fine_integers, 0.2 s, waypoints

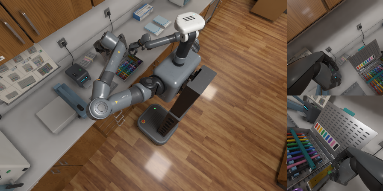R 560 -157 61, 4 12 -99, 88 46 9, 9, tips 17 28 124, 25 63 125, 6 44 71, -13 41 63. L 473 185 407, 3 -6 -100, -100 -3 -3, 11, tips 17 -27 123, 25 -65 125, 6 -44 75, -13 -40 67. Base. Camera -122 539 1121, 26 -36 -90, -76 -65 4
56031,-15693,6100,-16066,-26568,-1912,904,1710,2808,12385,2498,6335,12498,560,4388,7138,-1323,4084,6345,47270,18461,40738,22390,-21735,1048,1063,1655,-2729,12333,2515,-6505,12464,560,-4379,7538,-1307,-3997,6715,0,0,0

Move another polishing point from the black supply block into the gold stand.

55558,-16442,6689,-15987,-26412,-2066,814,1657,2918,12371,2471,6359,12545,560,4395,7406,-1328,4013,6612,47438,17308,39328,21846,-22152,1322,1037,1663,-2732,12331,2493,-6476,12463,560,-4381,7568,-1309,-3997,6724,2,-1,-5
